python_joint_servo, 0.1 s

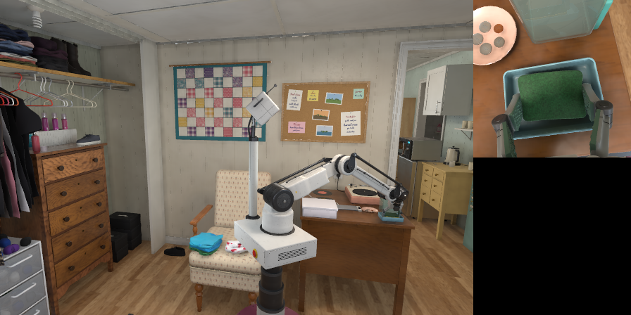R joints 5 70 120 27 75 -62, 979 25 806, 30 41 -86, 81 -59 0, 85. Torso joints 295. Base. Camera -747 -1218 1528, 39 90 -17, 92 -40 0
arm.servo_j([0.087, 1.218, 2.086, 0.464, 1.307, -1.088])
arm.gripper.move(0.085)
torso.move(0.295)
base.move(0.000, 0.000, 0.000)

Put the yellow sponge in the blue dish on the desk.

arm.servo_j([0.087, 1.219, 2.086, 0.463, 1.308, -1.087])
arm.gripper.move(0.084)
